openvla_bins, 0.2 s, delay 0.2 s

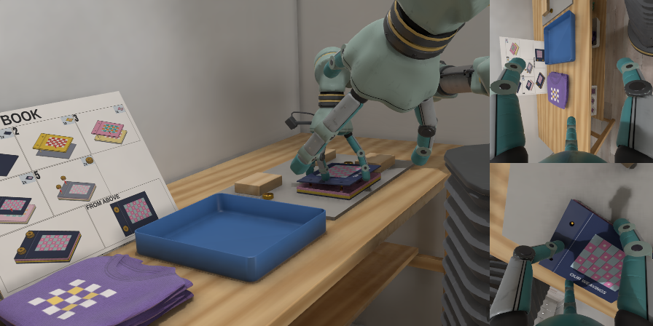R 192 25 1338, -1 100 9, 56 -7 82, 103, tips 0 -22 145, 71 35 147, -70 35 148. L 119 -40 658, -21 50 84, 93 38 1, 142, tips 0 82 147, 71 -41 147, -71 -41 147. Base. Camera 411, -5 -97 -24

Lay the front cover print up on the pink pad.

129 132 129 128 128 128 158 128 128 128 128 128 128 128 128 128 128 128 128 128 128 128 255 128 128 128 128 128 128 128 128 128 128 128 128
